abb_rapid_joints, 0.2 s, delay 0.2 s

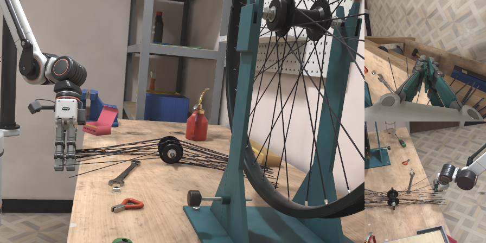R joints -7 19 147 -23 71 -32, 566 -24 -4, 37 -32 -87, -59 65 -49, 5. Torso joints 18. Camera 1303 -672 275, -52 84 -15, 84 54 10
MoveAbsJ [-7.1,19.0,147.0,-22.5,70.9,-32.3], vmax, fine, tool0;
g_MoveTo 4.9;
Set_torso [18.2];

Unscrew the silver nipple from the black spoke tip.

MoveAbsJ [-10.0,20.0,151.2,-30.0,68.2,-26.2], vmax, fine, tool0;
g_MoveTo 19.9;
